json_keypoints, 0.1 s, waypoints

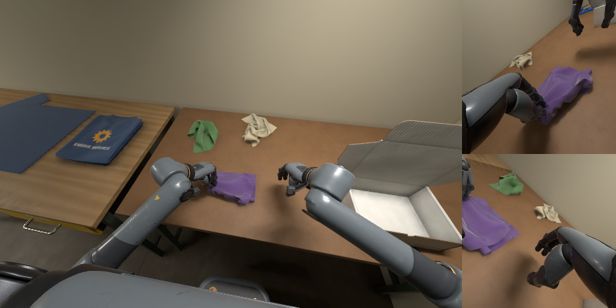R 468 -137 96, -1 7 -100, 97 25 1, 49, tips 17 14 124, 27 80 125, 6 80 125, -16 80 121. L 454 137 56, 0 -18 -98, -91 42 -7, 0, tips 16 -38 124, 24 -52 125, 6 -53 125, -13 -48 121. Base. Head 9 49. Camera 127 12 624, 65 10 -75, 15 -99 0
{"right": {"points": [468.3, -145.4, 215.2, 434.0, -145.2, 95.1, 501.3, -128.2, 96.0], "thumb": [16.5, 13.9, 123.6], "index": [26.5, 79.5, 124.7], "middle": [5.6, 80.1, 124.7], "ring": [-15.5, 79.9, 120.9]}, "left": {"points": [454.0, 158.0, 173.7, 444.8, 140.7, 54.9, 462.9, 132.4, 56.4], "thumb": [16.3, -37.6, 124.4], "index": [23.9, -52.1, 125.3], "middle": [5.6, -53.0, 124.6], "ring": [-12.6, -47.8, 121.2]}, "base": [0.0, 0.0, 0.000], "head": [0.151, 0.852]}

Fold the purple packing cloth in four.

{"right": {"points": [466.7, -145.3, 215.5, 433.6, -144.9, 95.0, 501.0, -127.8, 96.6], "thumb": [16.6, 13.6, 123.6], "index": [26.1, 79.8, 124.8], "ring": [-15.1, 79.1, 120.9]}, "left": {"points": [452.8, 172.6, 152.0, 444.4, 156.6, 32.9, 463.1, 148.2, 34.5], "thumb": [20.5, -70.0, 109.6], "index": [21.7, -31.9, 115.7], "middle": [5.6, -44.3, 119.7], "ring": [-12.3, -48.0, 120.7]}, "head": [0.160, 0.851]}
